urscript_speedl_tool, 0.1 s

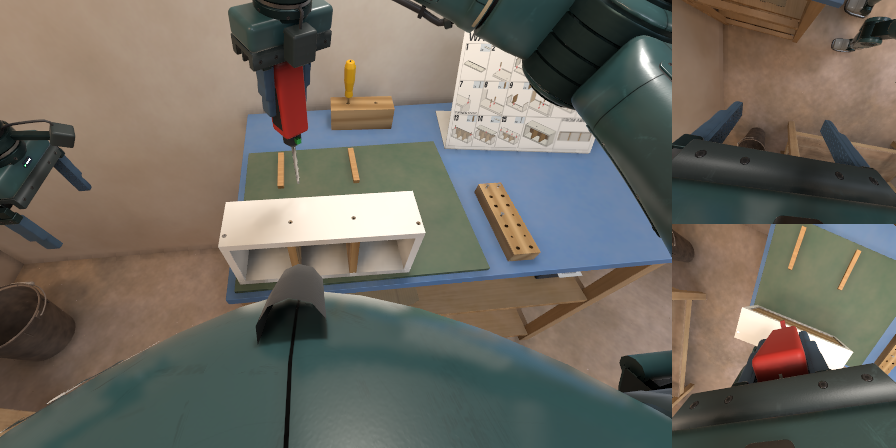R -73 247 401, -12 99 10, 78 3 63, 42. L -444 392 311, 1 100 1, 9 1 -100, 110. Base. Head -6 54. Camera 1402, 0 81 59, 100 0 0

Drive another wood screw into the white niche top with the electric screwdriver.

speedl(in_tool([-0.048, 0.260, 0.007, -0.08, -0.02, 0.53]), a=5) # right
rq_move(181) # right
speedl(in_tool([0.000, 0.000, 0.000, 0.00, 0.00, 0.00]), a=5) # left
rq_move(1) # left
set_base([0.000, 0.000, 0.00])
set_head([0.00, 0.00])
